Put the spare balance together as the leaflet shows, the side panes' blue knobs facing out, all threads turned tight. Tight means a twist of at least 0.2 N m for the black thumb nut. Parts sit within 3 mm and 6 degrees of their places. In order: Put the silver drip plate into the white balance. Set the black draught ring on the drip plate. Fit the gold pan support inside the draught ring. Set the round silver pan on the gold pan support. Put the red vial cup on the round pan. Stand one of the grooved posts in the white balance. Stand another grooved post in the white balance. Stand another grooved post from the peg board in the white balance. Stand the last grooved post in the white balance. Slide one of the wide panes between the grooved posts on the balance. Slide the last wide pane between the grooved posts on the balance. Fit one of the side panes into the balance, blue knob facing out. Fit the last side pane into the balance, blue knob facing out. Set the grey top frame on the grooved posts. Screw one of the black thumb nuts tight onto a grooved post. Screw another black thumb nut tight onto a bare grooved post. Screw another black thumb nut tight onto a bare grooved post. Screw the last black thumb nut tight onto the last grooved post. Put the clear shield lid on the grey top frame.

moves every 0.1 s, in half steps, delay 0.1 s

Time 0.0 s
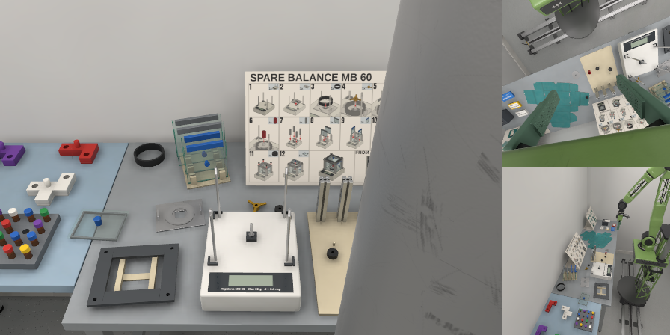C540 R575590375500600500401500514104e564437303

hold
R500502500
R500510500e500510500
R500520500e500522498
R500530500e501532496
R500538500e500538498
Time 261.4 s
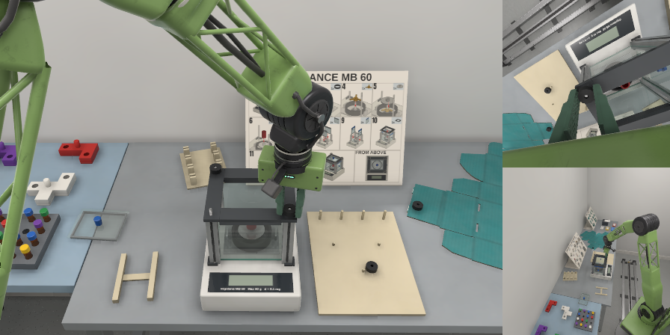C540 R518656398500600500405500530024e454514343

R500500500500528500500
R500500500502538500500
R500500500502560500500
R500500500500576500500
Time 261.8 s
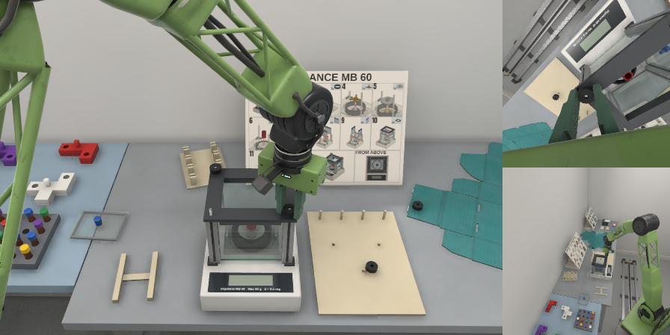C540 R518656398500600500414500552024e454514343

R500500500500582500500
R500500500500582500500
R500500500500582500500
R500500500502582500500
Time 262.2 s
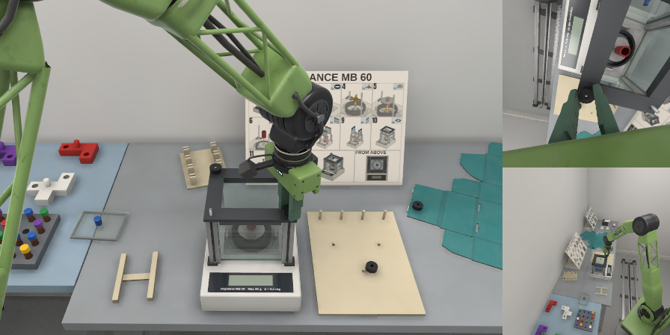C540 R518656398500600500466500594024e453514343

R502500500502582500500
R502500500502582500500
R500500500502584500500
R500500500502584500500
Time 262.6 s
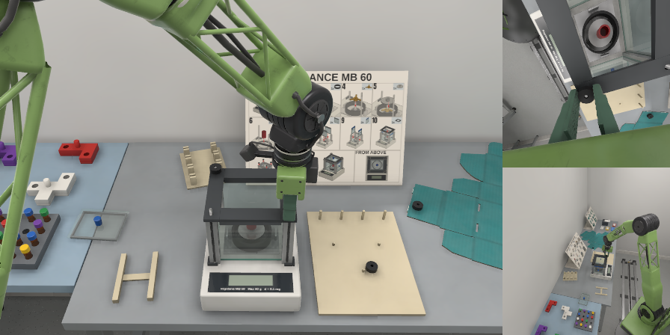C540 R518656398500600500518500598024e454514343

R500500500502582500500
R502500498502582500500
R502500498500582500500
R500500498500582500500
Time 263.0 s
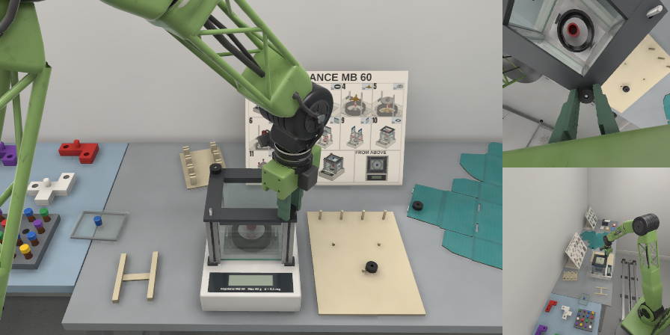C540 R518656398500600500571500570024e454514343

R500500498500582500500
R500500498500582500500
R500500498500582500500
R500500498500582500500
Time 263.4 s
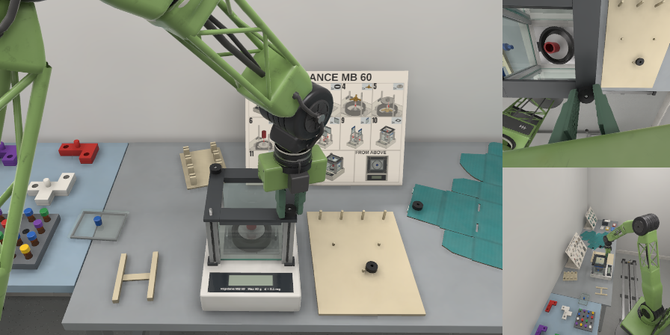C540 R518656398500600500600500509024e454514343

R500500498500582500500
R500500498500584500500
R500500498500580500500
R500500498500552500500
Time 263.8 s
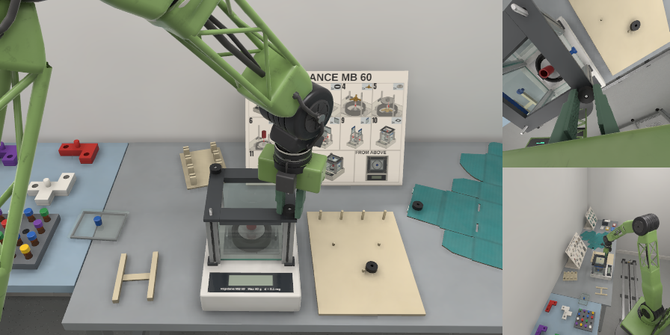C540 R518656398500600500590500457024e454514343

hold
hold
hold
R500500498500484500510
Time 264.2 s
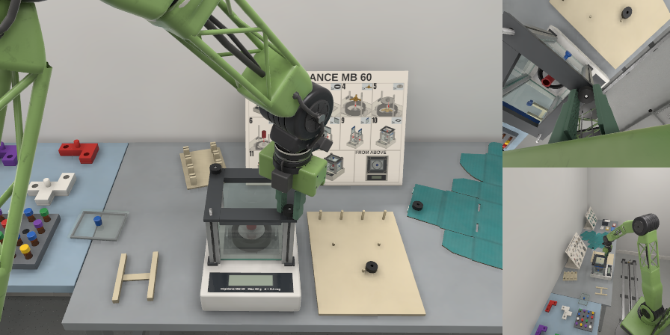C540 R518656398500600500583500444024e454514343

R500500498500466500509
R500500498500444500500
R500500500500426500500
R500500500500418500500
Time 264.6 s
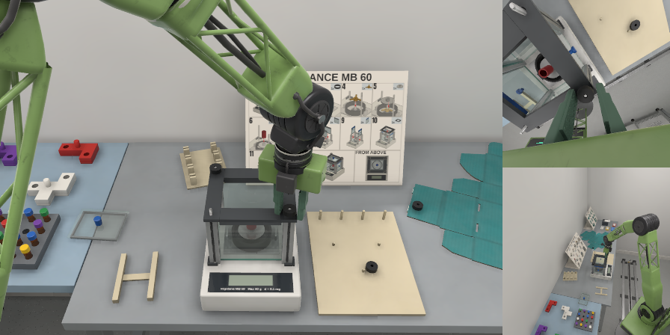C540 R518656398500600500596500471033e454514343

R500500500500418500500
R500500500500420500500
R500500500500418500500
R500500500500418500500
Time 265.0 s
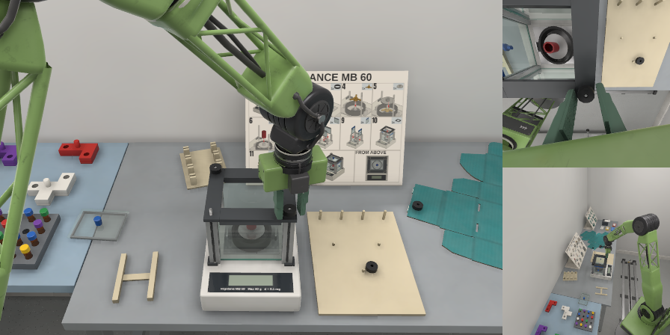C540 R518656398500600500593500538033e454514343

R500500500500418500500
R500500500500418500500
R500500500500418500500
R500500500500418500500
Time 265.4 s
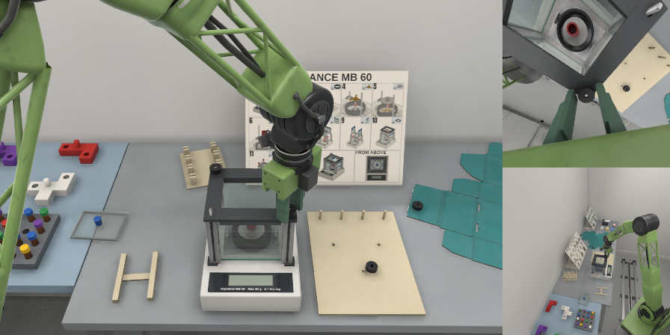C540 R518656398500600500561500580033e454514343

R500500500500418500500
R500498500500418500500
R500498500500420500500
R500500500500420500500
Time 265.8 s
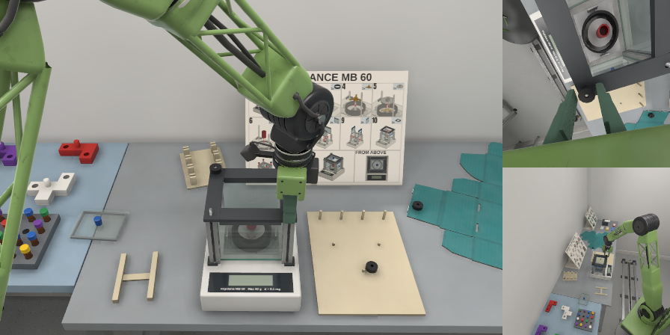C540 R518656398500600500497500600033e454514343

R500500500500418500500
R500500500500418498500
R500500500500418498500
R500500500500418500500
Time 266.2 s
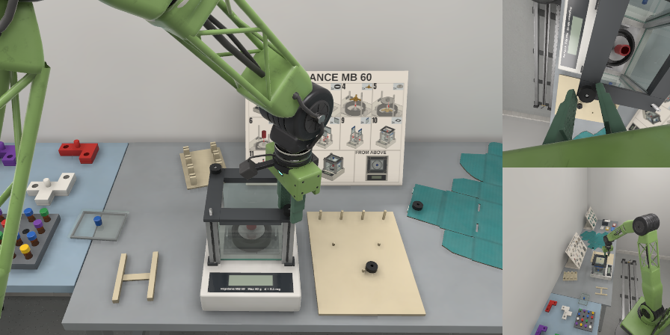C540 R518656398501600501447500585033e453514343

R500500500498418500500
R500500500498418500500
R500500502500418500500
R500500500500418500500
